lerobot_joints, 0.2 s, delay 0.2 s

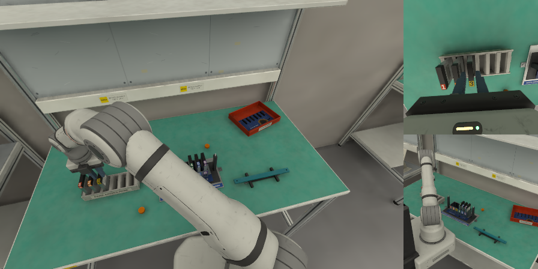R joints -57 53 74 -3 55 48, 425 544 110, 2 -5 -100, 19 -98 5, 22. Torso joints 564. Base. Camera 3 146 775, 68 -4 -73, -5 -100 0
{"j1.pos": -56.9, "j2.pos": 53.1, "j3.pos": 73.5, "j4.pos": -2.7, "j5.pos": 55.2, "j6.pos": 47.6, "grip.pos": 20, "t1.pos": 564.5, "forward.pos": 0.0, "left.pos": 0.0, "turn_left.pos": 0.0}

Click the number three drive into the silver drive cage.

{"j1.pos": -56.9, "j2.pos": 54.3, "j3.pos": 73.7, "j4.pos": -2.8, "j5.pos": 53.9, "j6.pos": 47.7, "grip.pos": 0, "t1.pos": 564.5, "forward.pos": -0.2, "left.pos": 0.0, "turn_left.pos": 0.0}
